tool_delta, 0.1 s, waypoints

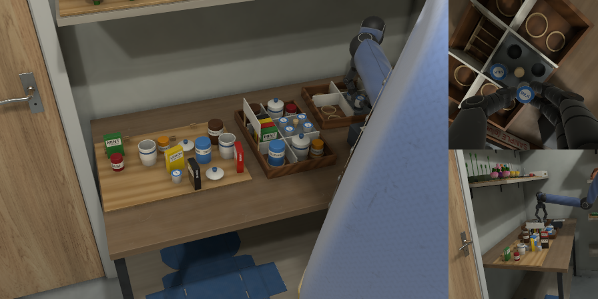R 466 930 1438, 0 100 0, 70 0 -72, 19, tips 0 -21 176, 15 21 177, -15 21 177. Base. Camera 1021, -1 63 78, 100 2 0

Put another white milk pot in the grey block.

R500500506500500500485t500510496i500491497m500490497 B500500500
